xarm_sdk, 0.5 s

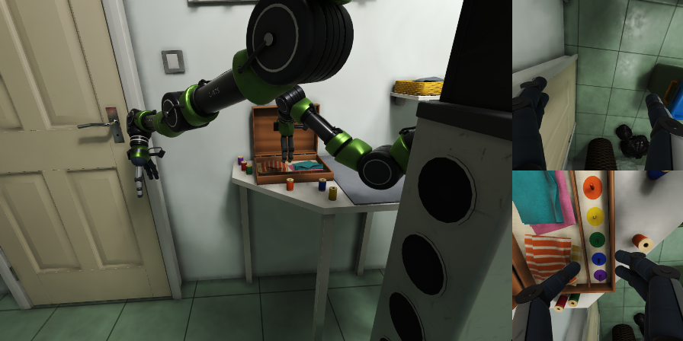R 567 154 887, 5 0 -100, -100 1 -5, 46, tips 0 -32 146, 12 31 147, -12 31 147. L 529 683 818, 0 0 -100, -100 0 0, 126, tips 0 75 145, 12 -74 147, -12 -74 147. Base. Camera -313 316 1200, 92 -5 -39, -7 -100 -4
right.set_servo_cartesian([567.0, 154.1, 886.8, -177.1, 0.1, -90.7])
right.set_gripper_position(310)
right.move_thumb(0.0, -32.2, 145.8)
right.move_index(11.5, 30.9, 146.9)
right.move_middle(-11.5, 30.8, 147.1)
left.set_servo_cartesian([529.4, 682.8, 818.0, 179.8, -0.2, -90.0])
left.set_gripper_position(850)
left.move_thumb(0.0, 75.2, 145.4)
left.move_index(11.5, -74.1, 146.5)
left.move_middle(-11.5, -74.1, 146.5)
base.move(0.0, 0.0, 0.0)

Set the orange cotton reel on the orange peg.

right.set_servo_cartesian([489.3, 150.0, 873.8, -179.6, -0.2, -90.8])
right.set_gripper_position(311)
right.move_thumb(0.0, -32.3, 145.7)
right.move_index(11.5, 31.0, 146.8)
right.move_middle(-11.5, 31.0, 147.0)
left.set_servo_cartesian([529.6, 682.8, 817.8, 179.8, -0.2, -90.0])
base.move(0.0, -0.1, 0.0)
